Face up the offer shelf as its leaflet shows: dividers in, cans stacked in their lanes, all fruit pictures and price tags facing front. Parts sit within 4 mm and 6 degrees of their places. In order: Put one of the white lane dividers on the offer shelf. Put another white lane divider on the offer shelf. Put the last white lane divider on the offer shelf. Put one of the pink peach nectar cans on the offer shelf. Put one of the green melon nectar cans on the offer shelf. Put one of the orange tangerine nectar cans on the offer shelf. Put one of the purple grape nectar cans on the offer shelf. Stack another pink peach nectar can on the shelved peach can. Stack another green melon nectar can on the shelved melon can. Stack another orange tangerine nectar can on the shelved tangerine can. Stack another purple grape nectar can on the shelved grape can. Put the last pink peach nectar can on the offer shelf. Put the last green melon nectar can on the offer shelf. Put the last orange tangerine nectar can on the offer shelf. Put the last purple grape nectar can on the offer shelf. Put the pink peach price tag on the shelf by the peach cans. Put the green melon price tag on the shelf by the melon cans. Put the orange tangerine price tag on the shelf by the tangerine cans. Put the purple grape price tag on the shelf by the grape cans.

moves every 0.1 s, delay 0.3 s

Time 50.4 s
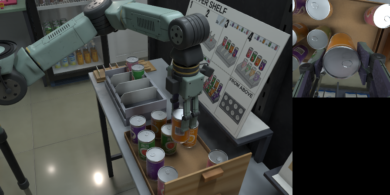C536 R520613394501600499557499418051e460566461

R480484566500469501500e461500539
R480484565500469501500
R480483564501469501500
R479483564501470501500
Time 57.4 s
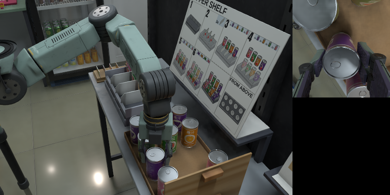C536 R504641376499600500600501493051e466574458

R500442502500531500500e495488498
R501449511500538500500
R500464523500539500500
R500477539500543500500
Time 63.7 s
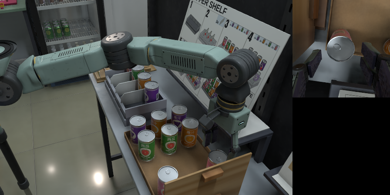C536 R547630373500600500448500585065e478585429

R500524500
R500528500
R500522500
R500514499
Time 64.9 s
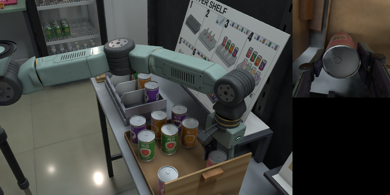C536 R547642373500600500446500584052e479590431

hold
R500482500
R499464502500498500500
R494449510500492500500
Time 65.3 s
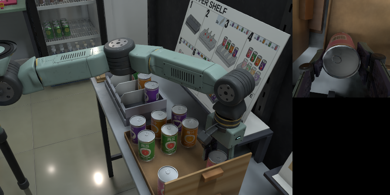C536 R547642373500600500446500584051e479590431

R489448523500485500500
R481458539500481500500
R474472553500478500500
R471482560500475501500
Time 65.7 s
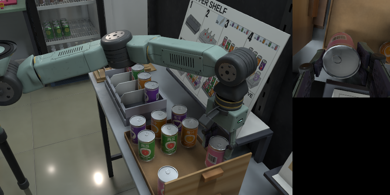C536 R545624377500600500437500577051e477581434

R470485561500474501500
R470487561500472501500
R469487562500471501500
R469487561500471502500e463495546
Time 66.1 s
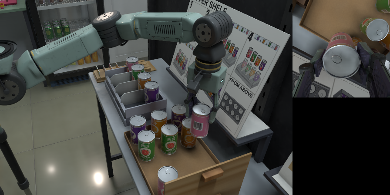C536 R534615400501600500414501552051e466576457

R469487562500470502500
R470488561500470501500
R470488561500470501500
R469487562500469501500
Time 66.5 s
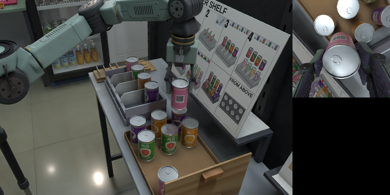C536 R520609426500600500401500512051e450573478

R470486561500469501500
R470487561501470501500
R470487561501472501500
R470487562500472500500
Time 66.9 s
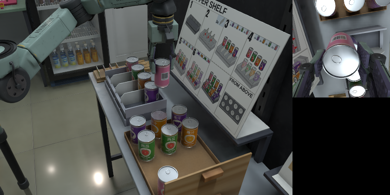C536 R508604451500600499405500468051e431570491

R470487561500474500500
R470488561500475501500
R470491561501477501500
R474503553501481500500
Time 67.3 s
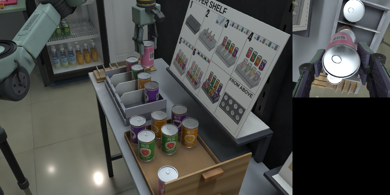C536 R493598479500600500428500430051e412567497

R478516545501485500500
R486526527500492500500
R495527510
R500518501
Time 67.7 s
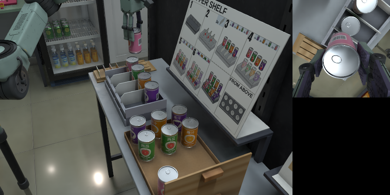C536 R483600498500600500447500415051e398569500

R500506500
R500500500500500500500
R500499500
hold
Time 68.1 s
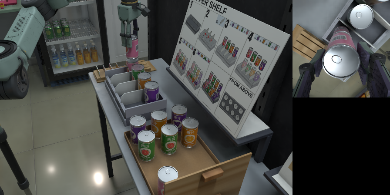C536 R482607501500600500449500414051e396572502

hold
hold
R500498499
hold
R500499500
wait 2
R500503499500499500500
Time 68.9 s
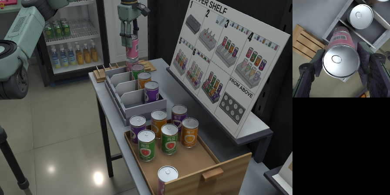C536 R482607501500600500449500414051e396572502

R499506499500498500500
R499507500
R500505500
R500504499
R500503499
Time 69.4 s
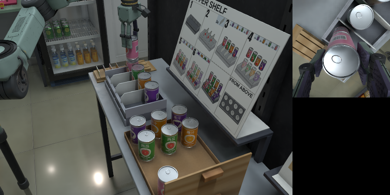C536 R482609501500600500450500413051e395573502

hold
hold
R500501500500500500515
R500500500500500500512
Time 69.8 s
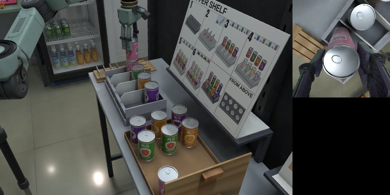C536 R482610501500600500450500413051e395574502

hold
hold
hold
hold
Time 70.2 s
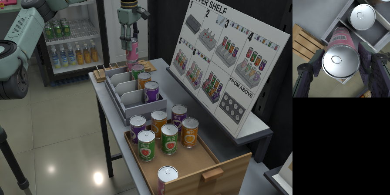C536 R482610501500600500450500413062e395574502

hold
R500484500
R500467499
R501456491500499500500
R503455481500498500500
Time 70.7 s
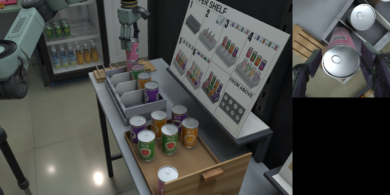C536 R482608501500600500450500413064e395573502

R505472465500497500500
R507492451500496501500
R508510444500496501500
R508519440500496500505
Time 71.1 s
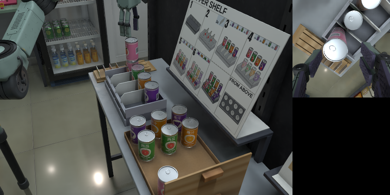C536 R483592493501600500452500412064e399564498

R508523439500495500500
R508523440499495500503
R508523440499495500500e527507497
R507524438499495500500e533511496
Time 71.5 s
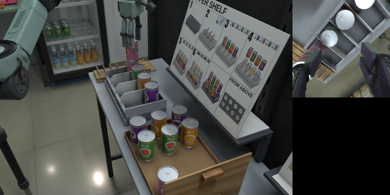C536 R487598469500600501458501409067e404561496

R508523440499495500500e535507492
R508523439499495500500e541512491
R508523439499495500500e544512487
R508524439499495500500e541505482
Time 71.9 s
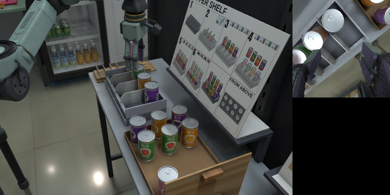C536 R490607444500600501465501406067e417563493

R508523440499495500505e544509478
R508522440499496499503e546515476
R508523443499496499500e543511472
R507524447500497500500
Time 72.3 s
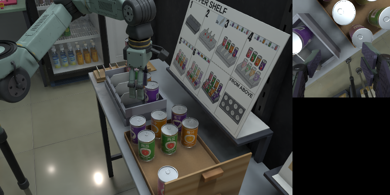C536 R494617418499600500472500404067e436567486

R505523459500498500500
R504520474499498499500
R502511490499499499500
hold
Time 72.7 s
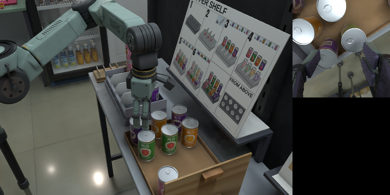C536 R497627397499600501476501403070e452570474

hold
R501512500
R501525500
R500528500
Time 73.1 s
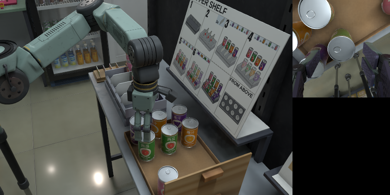C536 R497630394500600500477500403070e453571473

R500522500
R499514500
R500508500500500500474
R500503500500501500500
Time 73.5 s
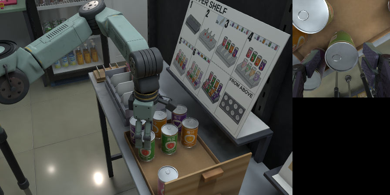C536 R497639394500600500477500403070e455575474

R500501500500502500500
hold
hold
hold
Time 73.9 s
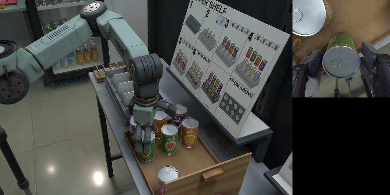C536 R497641394500600500476500403058e455576474

hold
hold
R500482500500500500490
R500463500500501500500
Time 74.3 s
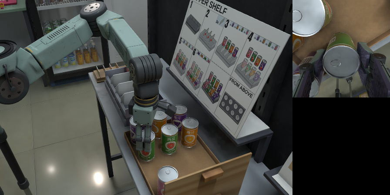C536 R497641394500600500475500403051e455576474

R501447500500506500500
R500442502500511500500
R499448514500513500500
R498458529500514500500
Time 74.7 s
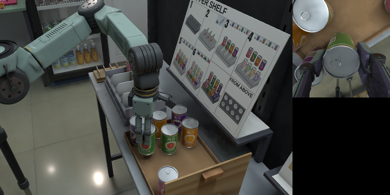C536 R497629394500600500472500404051e453571473

R496472548500517500500e476506527
R495481560500519500500
R494487567500521500500
R494489567501521500500e462508530
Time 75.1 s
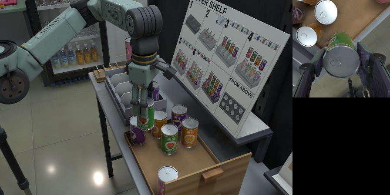C536 R496611405500600500453500412051e446567479

R495490567501521500500e459501525
R495489568501522501500e457496521
R494489569500522500500e459496517
R494489568500520500500e461494513
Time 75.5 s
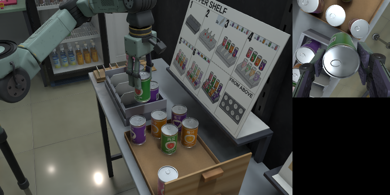C536 R494606433500600500429500430051e430572492

R494489568501519500500e465496510
R494491566501518500500e469495507
R495498562501515500500e472495505
R495506554501511500500e479501505
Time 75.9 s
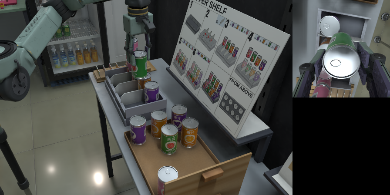C536 R491601461500600499411499454051e414570498

R497515535
R499520516
R501515503
hold
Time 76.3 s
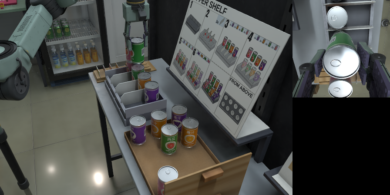C536 R488603483500600499405499469051e405571500

hold
hold
R500503500500501500500
R500507499500502500500
R500507499
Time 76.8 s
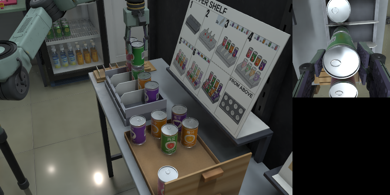C536 R489607484500600500405500469051e404573501

R500505500
R500504500
R500503500
R500502500
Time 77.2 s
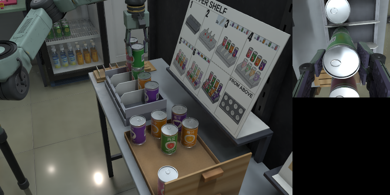C536 R489610484500600500404500471051e404574501

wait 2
R500502500500500500514
R500501500500500500512
R500500500
hold
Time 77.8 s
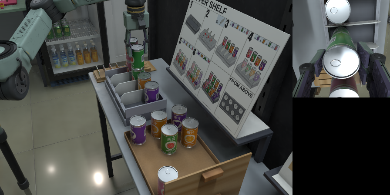C536 R489610484500600501404500471053e404575501

hold
hold
hold
hold
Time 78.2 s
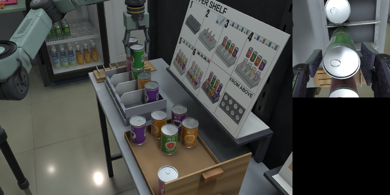C536 R489610484500600500404500471063e404575501

R500486500
R501474498
R503474490500497500500
R506484479500493500500
R511498463500488500500
R514512451500484500500
